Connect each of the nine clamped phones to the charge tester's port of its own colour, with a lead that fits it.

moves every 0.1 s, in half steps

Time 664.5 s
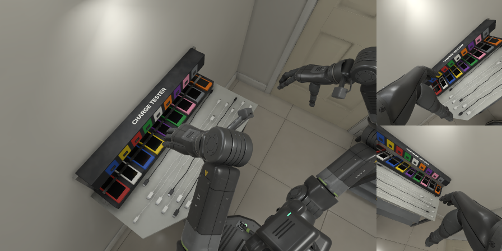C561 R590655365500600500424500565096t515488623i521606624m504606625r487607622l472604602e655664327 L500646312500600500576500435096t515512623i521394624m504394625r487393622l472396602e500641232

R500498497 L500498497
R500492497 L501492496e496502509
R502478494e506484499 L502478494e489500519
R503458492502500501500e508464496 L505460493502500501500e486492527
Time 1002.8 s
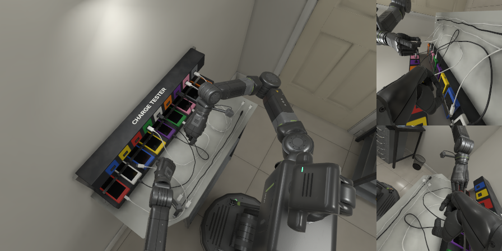C561 R507722355500600500445500417011t517528607i517565608m506543574r490541566l478540559e584697407 L466730325445573541440500420000t517460606i519449608m506456568r490459561l478460555e476679211

Lt500499499
hold
hold
hold
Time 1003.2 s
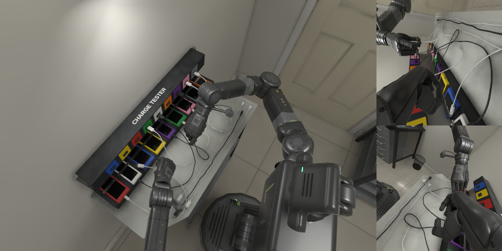C561 R507722355500600500445500417011t517528607i517565608m506543574r490541566l478540559e584697407 L467730325445573541440500420000t517461606i519449608m506456568r490459561l478460555e476679211

hold
hold
hold
hold
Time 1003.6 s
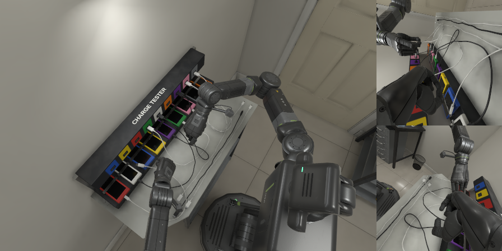C561 R507722355500600500445500417011t517528607i517565608m506543574r490541566l478540559e584697407 L467730325445573541440500420000t517461606i519449608m506456568r490459561l478460555e476679211

hold
hold
hold
hold
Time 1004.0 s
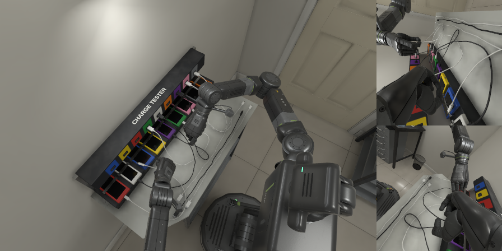C561 R507722355500600500445500417011t517528607i517565608m506543574r490541566l478540559e584697407 L467730325445573541440500420000t517461606i519449608m506456568r490459561l478460555e476679211

hold
hold
hold
hold
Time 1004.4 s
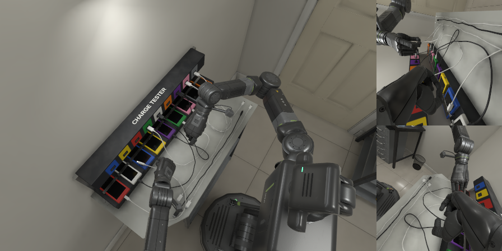C561 R507722355500600500445500417011t517528607i517565608m506543574r490541566l478540559e584697407 L467730325445573541440500420000t517461606i519449608m506456568r490459561l478460555e476679211

hold
L489502504501494502500
L474506509501486504500t500502500i500497500m500500501r500500501l501501501
L459512517505480507500t500507501i499490500m500501503r500501503l500500502
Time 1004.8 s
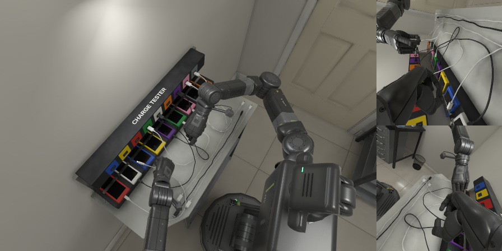C561 R507722355500600500445500417011t517528607i517565608m506543574r490541566l478540559e584697407 L464731326443572539443500418000t517461606i519449608m506456568r490459561l479460555e476680212

L449514518505476509500t500511501i498485500m500501504r500502504l500500502
L447516519505474509500t500511502l500500502
L445516520505472509500t500506501i499493500m500500502r500500502l500500502
L445516520503472509500t500502499m500499502r500499502
